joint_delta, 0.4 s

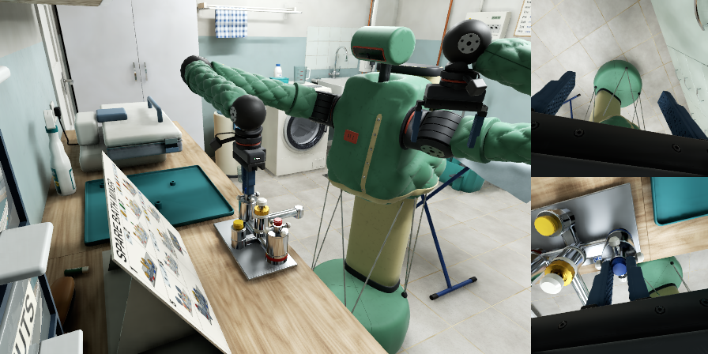R joints 109 30 -100 108 -75 84 -87, 695 -5 983, 0 0 -100, -30 -95 0, 19. L joints 131 78 -90 136 -54 110 -85, 416 361 1157, -1 0 -100, 50 -86 0, 110. Torso joints 528. Base. Camera 1226 622 1384, -63 -66 -41, -73 68 2

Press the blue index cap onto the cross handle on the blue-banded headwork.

R501500501499501500499511 L499500500500499500500500 B500500500
